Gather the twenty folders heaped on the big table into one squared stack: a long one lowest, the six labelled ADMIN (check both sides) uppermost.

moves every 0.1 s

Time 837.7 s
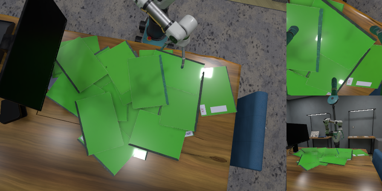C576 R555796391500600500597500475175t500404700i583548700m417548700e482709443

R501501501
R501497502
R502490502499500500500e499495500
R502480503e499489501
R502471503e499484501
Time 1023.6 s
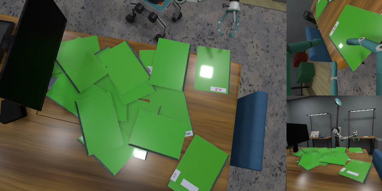C576 R643813432490545411505589545064t500461700i533520699m467519699e569817512

R500501501 B489499507
hold
hold
hold
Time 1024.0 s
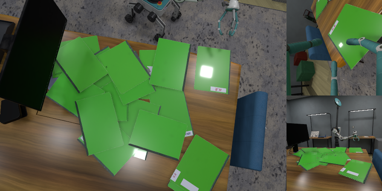C576 R643813434491545411505589545064t500461700i533520699m467519699e567817514

hold
hold
hold
R496513502
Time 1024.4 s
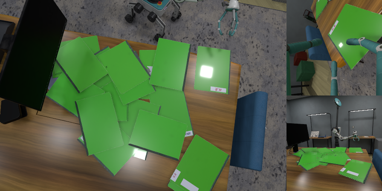C576 R642813434491545411505589545064t500461700i533520699m467519699e567817514

R492527502500501500500
R488547503500502500500
R485559503500503500500
R484566504498503501500
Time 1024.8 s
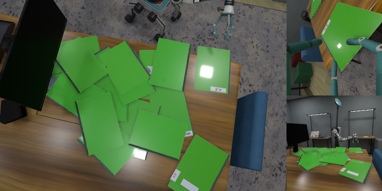C576 R638829434489545412506589545064t500461700i533520699m467519699e563822516

R486565504495503501500
R490561504492502501500
R494554502489501501500
R497543497489500502500
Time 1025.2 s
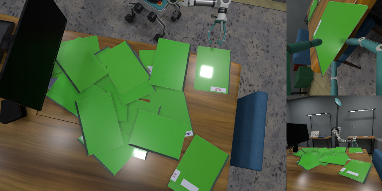C576 R635848434486536408506593536064t500461700i533520700m467519699e557829520

R497532491490500502500
R497519484
R496509480
R496502477
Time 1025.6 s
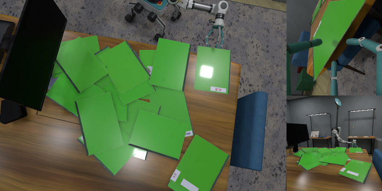C576 R634854429485529406504596529064t500461700i533520700m467519699e557829520

R496500477
R496497479
R497495483
R498491490
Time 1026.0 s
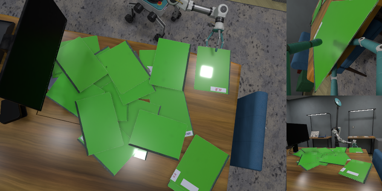C576 R633853422485530406504595529064t500461700i533520700m467519699e557827517

R499489496
R500491500
R500495501499500500500
R500498501
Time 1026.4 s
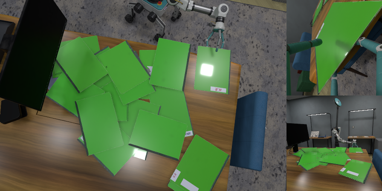C576 R633850421486530406504596529065t500461700i533520700m467520699e557826516

hold
hold
Rm499500501
Rt500514500
hold
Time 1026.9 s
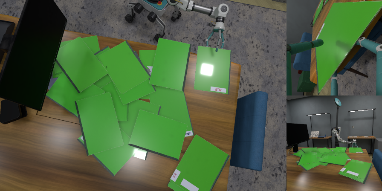C576 R633850421486529405504596529060t500469700i533520700m466520700e557826516

Rt500522495
Rt500521494
Rt500521493
Rt500518494
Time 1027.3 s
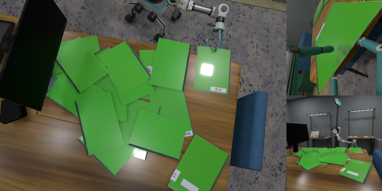C576 R633850421486529405504596529043t500495693i533520700m466520700e557826516

Rt500516495
Rt500514495
Rt500513496
Rt500513495
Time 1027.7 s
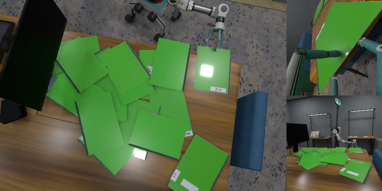C576 R633850421486529405504596529048t500512688i534521700m466521700e557826516

Rt500513495
Rt500514494
Rt500515492
Rt500517489i500496500
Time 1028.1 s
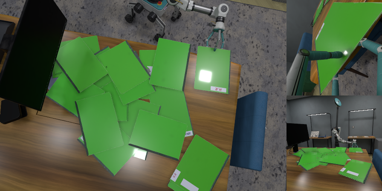C576 R633850421486529405504596529054t500516687i534524700m466525700e557826516

Rt500518488m501495500
R500497502t500518488
R500489502
R500478501499500500500
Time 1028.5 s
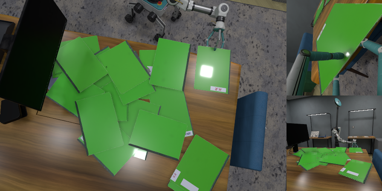C576 R633848421486529405504596529059t500520685i534528700m466527700e557826516

R500466501496499501500
R498455496493497505500
R496447490489494512500
R494442483485491519500
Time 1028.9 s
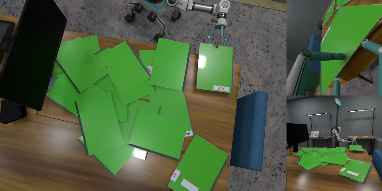C576 R632832418488520403495598521061t500522684i534529700m466529700e554825512

R493440478482489524500
R492442476481489526500
R492446477482490528500
R493452479483492530500
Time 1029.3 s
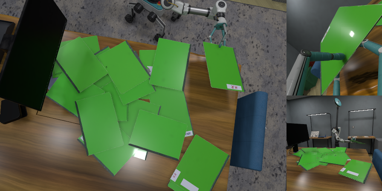C576 R631812410498498400464593499061t500522684i534529700m466529700e545820501

R494457481484495531500
R495461483485497532500
R495464484486499532500
R495467485486501533500
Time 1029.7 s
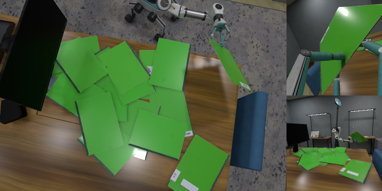C576 R630798404505482402433572483062t500522684i534529700m465529700e538813493

R495468486486502533500
R495470487486503533500
R496470487486505533500
R496472488487505530500
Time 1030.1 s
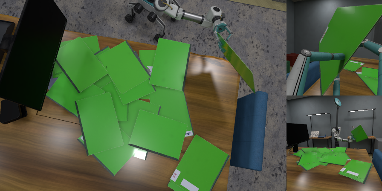C576 R629787399511469405411538477062t500522684i534529700m465529700e533807487

R497475489488505526500e492479486
R497482492491504519500
R498489497494503511500
R499495500
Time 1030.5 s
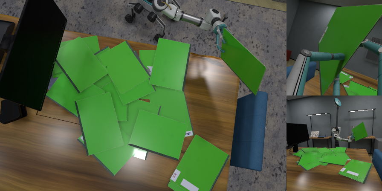C576 R628781396513463408404517479062t500522684i534529700m465529700e531802484

hold
hold
hold
R490505497503499492500
R479511492506499483500
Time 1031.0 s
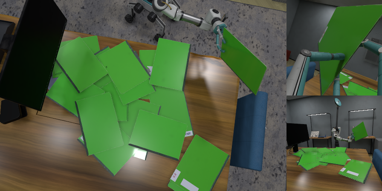C576 R627781396513463408404518479062t500522684i534529700m465529700e531802484

R468517487509499474500
R462520485510500469500
R459522484510501466500
R458523483509502464500
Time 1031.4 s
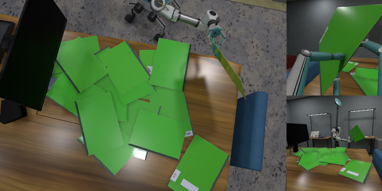C576 R615788390503472404415550483062t500522684i534529700m465529700e527805485

R459522483507503464500
R459522483506504463500
R459522483505505464500
R459522483504505464500
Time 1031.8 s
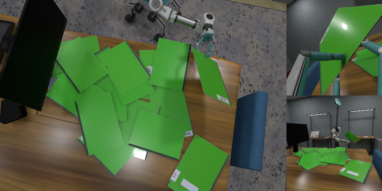C576 R601796384490482402444582491062t500522684i534529700m465529700e524809487

R458523482503507465500
R455524480503509466500
R451527478504512468500
R446530476504514471500
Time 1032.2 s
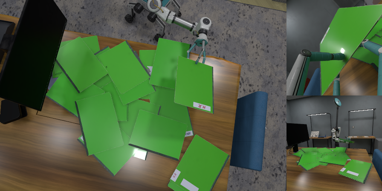C576 R585805377475494403480598499062t500522684i534529700m465529700e523812489

R442532474506516477500
R440532473508517483500
R441531473509517488500
R445529475510516492500
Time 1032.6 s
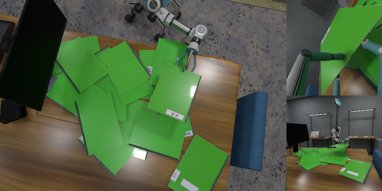C576 R564817367458510410504600509062t500522684i534530700m465529700e523812489

R455524479508513494500
R466518485507509496500
R479511492504506498500
hold
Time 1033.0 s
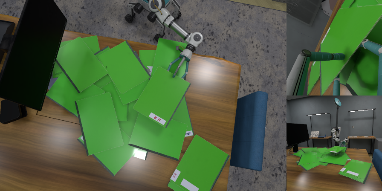C576 R550825361448520417511598517062t500522684i534530700m465529700e526810488

R497501501500501500500
hold
R499499502
hold
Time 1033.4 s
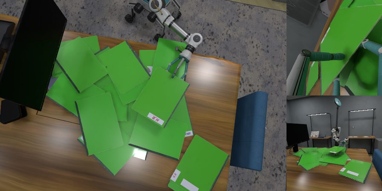C576 R549826361447521418511598517062t500522684i534530700m465529700e527810488

hold
hold
R499498502
hold
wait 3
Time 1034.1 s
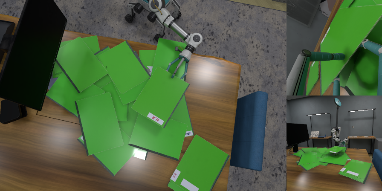C576 R549825361447521418511598517062t500522684i534530700m465529700e526810488

B504498500
B510495500
B518491500
B526487500
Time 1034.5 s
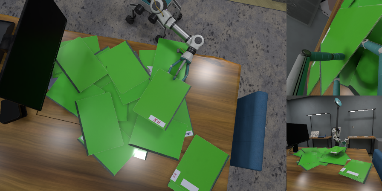C576 R552825356447520418511598517062t500522684i534530700m465529700e529810484

B533484500
B538481500
B544479501
B549477501
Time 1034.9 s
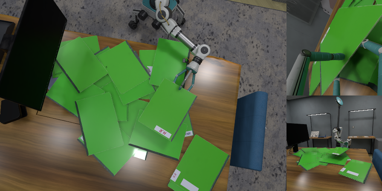C576 R562825338447521418511598517062t500522684i534530700m465529700e537810468

B554474500
B557472500
R499499501 B560471501
B562470501
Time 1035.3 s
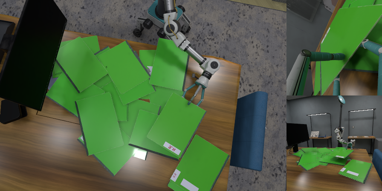C576 R576825313447521418511598517062t500522684i534530700m465529700e551810443

B563470500
B562470500
B561470501
B560471501
